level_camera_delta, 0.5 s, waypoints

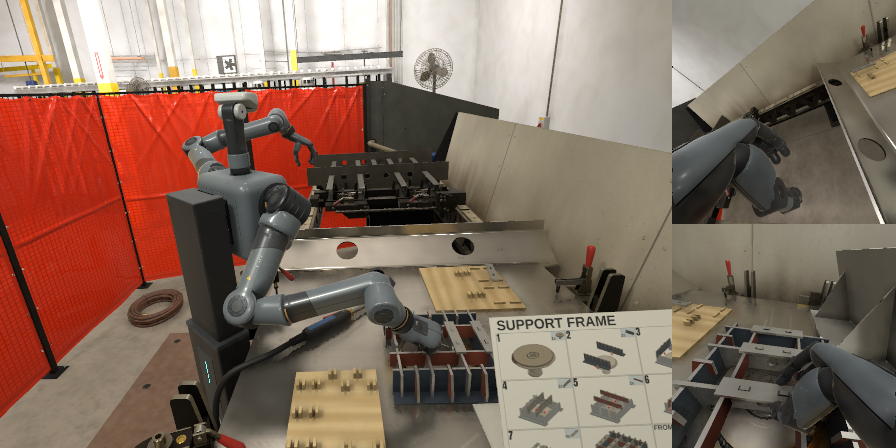R 196 627 806, 6 88 47, 96 7 -26, 9, tips 18 29 123, 25 64 124, 6 45 63, -14 42 56. L -150 289 1638, 1 100 -1, -92 0 -38, 45, tips 17 -16 123, 26 -78 125, 6 -77 125, -15 -78 121. Base. Camera 714, -2 34 94, 100 5 0

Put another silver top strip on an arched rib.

R500501500500500500503t500498500i500502500m500500500r500500500 L501500500t500501500i500499500m500500500r500500500 B500500500
